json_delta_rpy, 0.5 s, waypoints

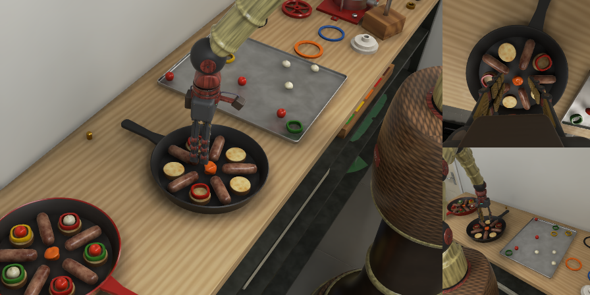R 648 34 94, -1 0 -100, -16 -99 0, 59. Base. Camera 621 1237 1226, -1 -73 -68, -100 -5 7

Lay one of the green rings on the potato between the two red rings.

{"arm": {"position": {"x": 11.9, "y": -202.7, "z": 0.6}, "rotation": {"roll": -0.3, "pitch": 0.0, "yaw": 0.5}}, "base": {"forward": 0.1, "left": 0.0, "turn_left": 0.0}}
